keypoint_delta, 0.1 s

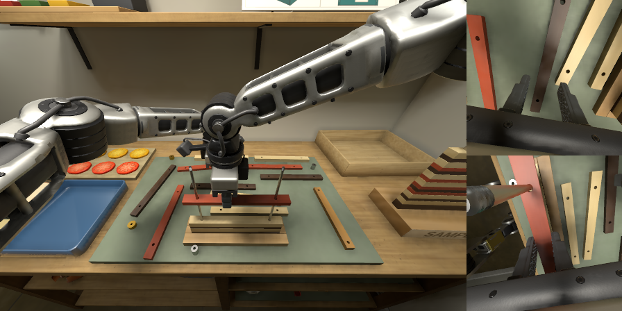R -15 311 235, 0 100 0, 1 0 100, 23. L -61 404 417, 0 100 0, -2 0 -100, 43. Base. Head 0 38. Camera 502, 0 61 79, 100 0 0

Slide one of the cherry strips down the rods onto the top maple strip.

R500546500500500523500499477 L498535500501500509501500491 B500500500
